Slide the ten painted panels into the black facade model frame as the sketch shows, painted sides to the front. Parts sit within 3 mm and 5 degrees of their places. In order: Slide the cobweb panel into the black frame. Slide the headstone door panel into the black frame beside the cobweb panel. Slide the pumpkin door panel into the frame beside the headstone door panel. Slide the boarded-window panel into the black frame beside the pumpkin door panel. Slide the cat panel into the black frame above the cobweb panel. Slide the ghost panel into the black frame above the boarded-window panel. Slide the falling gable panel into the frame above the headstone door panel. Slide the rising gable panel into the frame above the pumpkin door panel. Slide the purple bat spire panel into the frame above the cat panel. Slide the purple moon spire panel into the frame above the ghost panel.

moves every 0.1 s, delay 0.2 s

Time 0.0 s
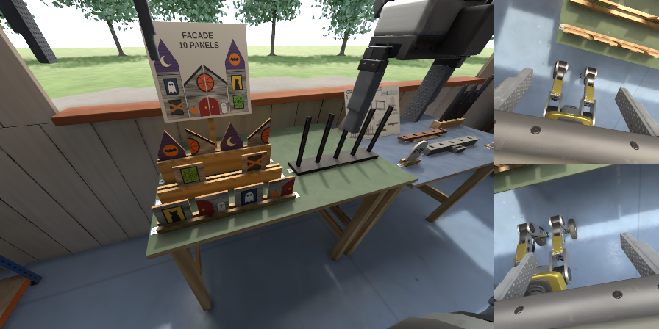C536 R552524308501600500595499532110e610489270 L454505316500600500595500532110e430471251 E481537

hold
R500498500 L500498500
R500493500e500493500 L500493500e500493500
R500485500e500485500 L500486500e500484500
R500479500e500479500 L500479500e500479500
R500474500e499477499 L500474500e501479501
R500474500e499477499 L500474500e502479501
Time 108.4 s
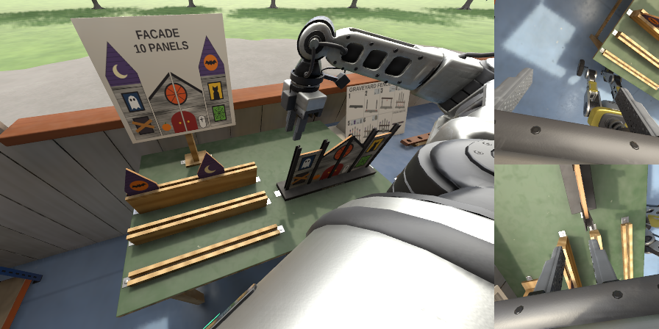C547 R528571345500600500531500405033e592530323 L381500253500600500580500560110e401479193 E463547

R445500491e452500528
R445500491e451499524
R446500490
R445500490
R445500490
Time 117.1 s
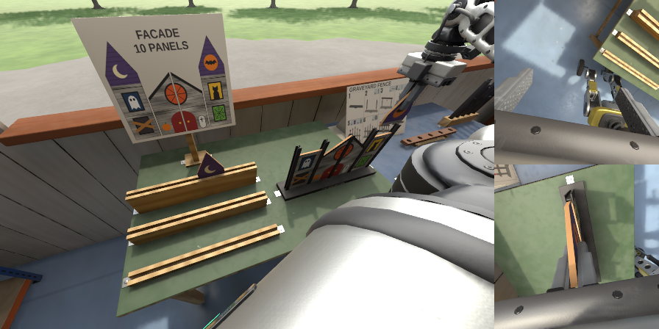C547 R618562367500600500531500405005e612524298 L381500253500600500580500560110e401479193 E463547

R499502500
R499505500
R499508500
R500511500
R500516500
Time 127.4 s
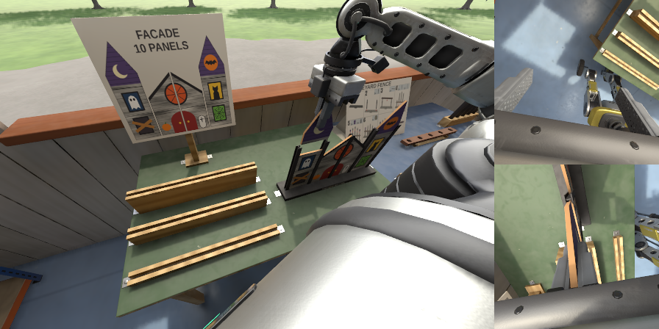C546 R549562345500600500531500405005e607528307 L381500253500600500580500560110e401479193 E463547

R500508500
R499510500
R500515500
R500520500
R500519500
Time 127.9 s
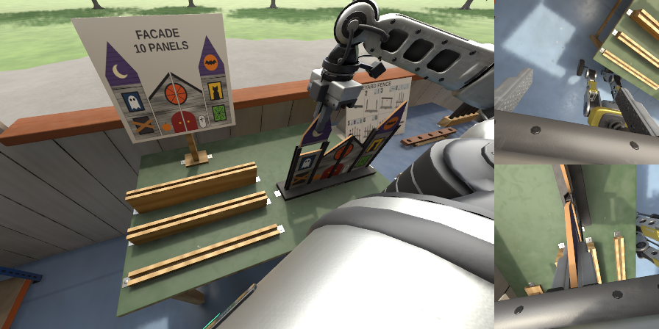C547 R549566345500600500531500405005e607528306 L381500253500600500580500560110e401479193 E463547

R500514500
R500507500
hold
hold
R500500500500500500528
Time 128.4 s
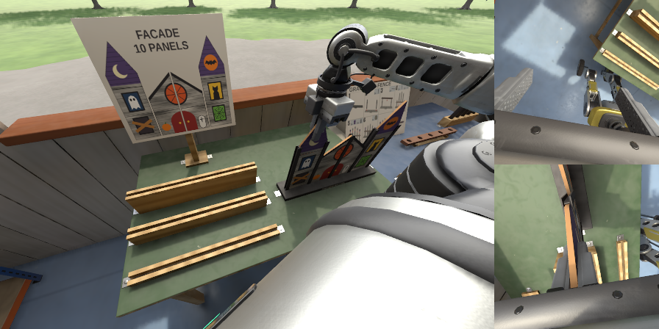C546 R549573345500600500531500405005e608528305 L381500253500600500580500560110e401479193 E463547

hold
hold
hold
R500499500
R500492500
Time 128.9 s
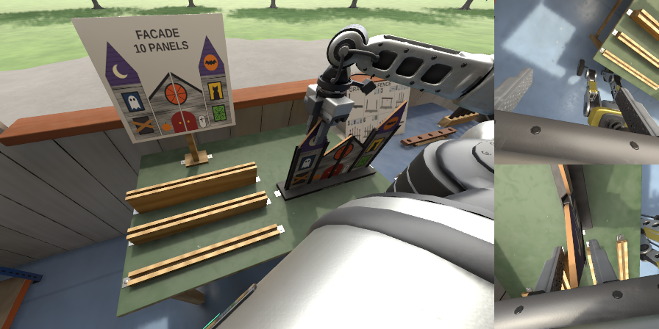C546 R549573345500600500531500405033e608528305 L381500253500600500580500560110e401479193 E463547

R498484500
R487478497
R474477494
R461484491
R453493489
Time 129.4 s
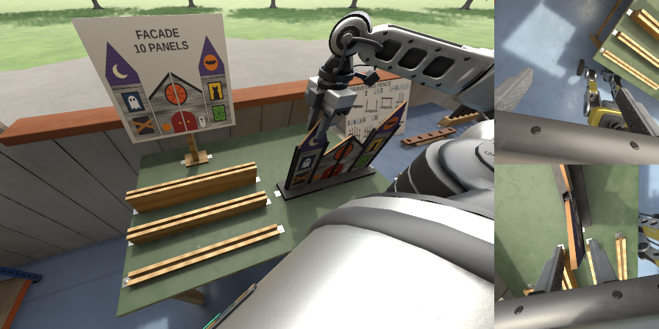C546 R546566344500600500531500405033e605528310 L381500253500600500580500560110e401479193 E463547

R450498487
R449500487
R450501487
R451500488e458497527
R457500490
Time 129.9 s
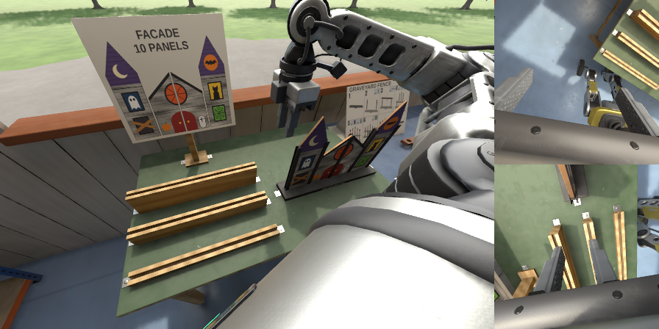C546 R521563338500600500531500405033e586528328 L381500253500600500580500560110e401479193 E463547

R464500492
R475500493
R484500495
R492500498
hold
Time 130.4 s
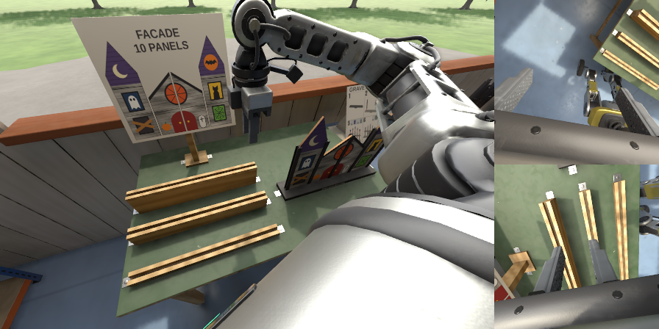C547 R502563333500600500531500405033e571527336 L381500253500600500580500560110e401479193 E463547

hold
hold
hold
hold
hold
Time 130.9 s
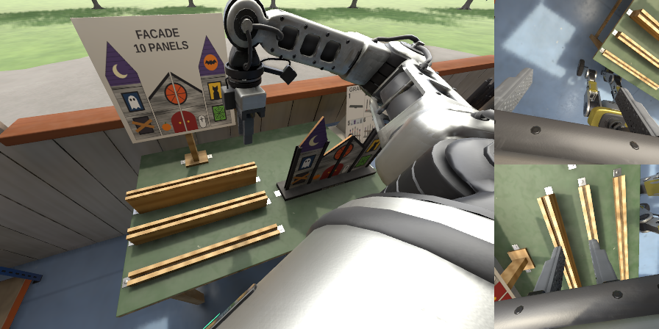C546 R501563333500600500531500405033e570527336 L381500253500600500580500560110e401479193 E463547

hold
hold
hold
hold
hold
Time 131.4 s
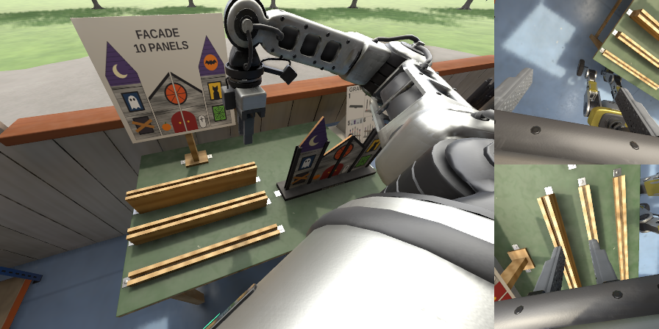C546 R501563333500600500531500405033e570527336 L381500253500600500580500560110e401479193 E463547

done
